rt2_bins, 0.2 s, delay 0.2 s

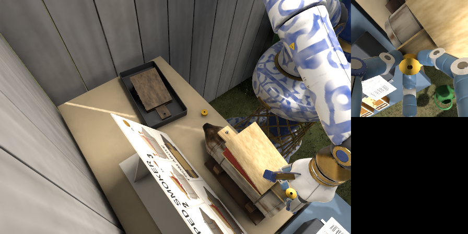R 418 298 156, 0 0 -100, -90 -43 0, 21, tips 0 -18 146, 16 10 146, -16 9 147. Base. Camera 731 279 719, -29 -47 -83, -85 53 -1

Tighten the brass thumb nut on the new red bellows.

0 128 128 128 128 128 47 247 128 129 128 128 128 128 128 128 128 128 128 128
